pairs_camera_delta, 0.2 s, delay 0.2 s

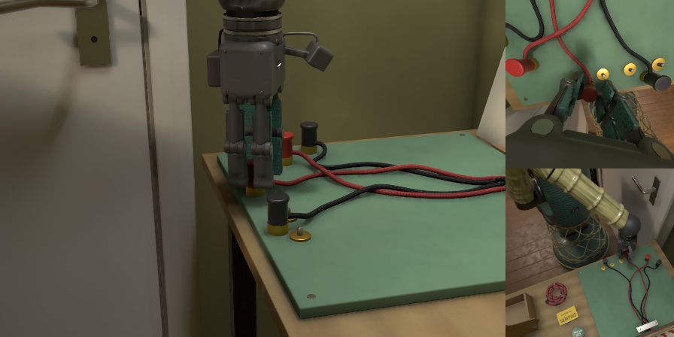R 3 -4 820, 2 94 35, -25 35 -90, 34. Camera 323, -2 -93 -36

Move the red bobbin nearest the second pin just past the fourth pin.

position x=+0 y=+1 z=+0 grip=-26
